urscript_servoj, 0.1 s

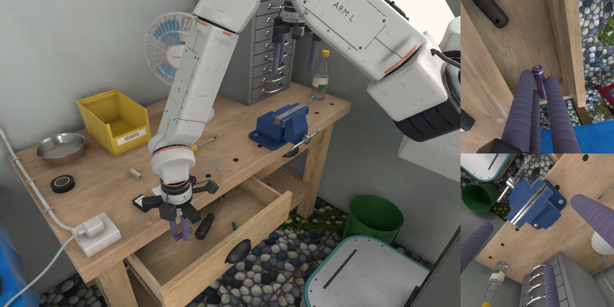R joints 137 11 59 99 111 84 -138, 511 49 440, 0 0 -100, 0 100 0, 116. L joints 133 20 -34 111 43 -27 22, 426 548 155, 1 0 -100, -100 7 -1, 21. Torso joints 639. Camera -23 814 763, 58 -57 -58, -69 -72 1
servoj([2.3897, 0.1960, 1.0316, 1.7208, 1.9454, 1.4589, -2.4092]) # right
rq_move(0) # right
servoj([2.3130, 0.3473, -0.6018, 1.9351, 0.7518, -0.4773, 0.3860]) # left
rq_move(209) # left
set_torso([0.639])

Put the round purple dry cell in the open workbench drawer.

servoj([2.3899, 0.1964, 1.0314, 1.7222, 1.9452, 1.4583, -2.4084]) # right
servoj([2.1976, 0.4135, -0.5346, 1.8808, 0.8079, -0.3968, 0.3365]) # left
rq_move(254) # left
